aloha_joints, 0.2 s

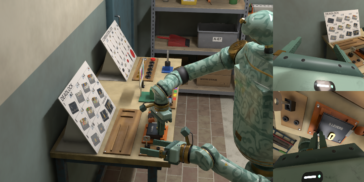R joints 65 29 -65 101 109 -129 -87, 467 -127 40, 0 -1 -100, 28 -96 1, 8. L joints 19 23 -7 114 66 -45 151, 579 178 179, 83 -56 -7, -55 -78 -30, 110. Torso joints 324. Base. Camera 813 1299 966, -15 -89 -44, -99 17 -1
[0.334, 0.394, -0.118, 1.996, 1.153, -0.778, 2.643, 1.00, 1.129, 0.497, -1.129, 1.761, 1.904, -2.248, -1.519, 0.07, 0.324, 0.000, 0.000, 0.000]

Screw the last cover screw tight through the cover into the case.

[0.336, 0.394, -0.118, 1.997, 1.152, -0.780, 2.647, 1.00, 1.177, 0.518, -1.199, 1.769, 1.891, -2.173, -1.038, 0.00, 0.323, 0.000, 0.000, 0.000]
